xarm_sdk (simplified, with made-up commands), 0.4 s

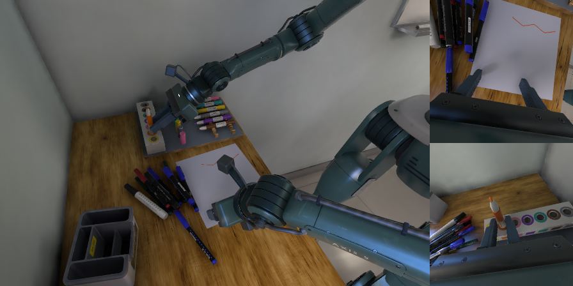R 511 -432 73, 82 -10 -56, -12 -99 0, 19. L 429 -151 16, -1 -51 -86, -100 2 0, 80. Base. Camera 603 86 501, -34 -63 -70, -89 45 4
right.set_servo_cartesian([511.3, -432.3, 73.3, -179.5, -55.8, -7.3])
right.set_gripper_position(143)
left.set_servo_cartesian([428.9, -150.9, 16.1, -179.9, -30.5, -91.1])
left.set_gripper_position(618)
base.move(0.0, 0.0, 0.0)

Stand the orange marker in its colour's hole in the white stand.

right.set_servo_cartesian([454.2, -427.9, 81.7, -179.2, -40.1, -7.6])
left.set_servo_cartesian([427.9, -149.9, 9.1, -179.7, -30.0, -91.2])
base.move(-0.2, -0.1, 0.0)
